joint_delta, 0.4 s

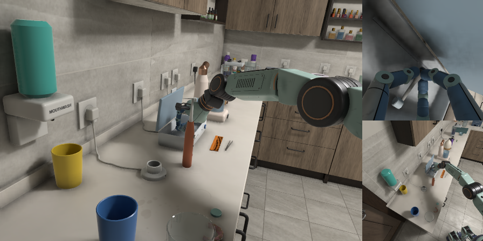R joints -4 71 24 21 35 18, 848 111 886, 65 26 -72, 72 -53 46, 6, tips 0 -14 146, 4 2 145, -12 8 146. Torso joints 246. Camera 3 549 1240, 84 -44 -33, -44 -90 7

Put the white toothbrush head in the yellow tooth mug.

R499471501486526517496t500502499i500500499m502498499
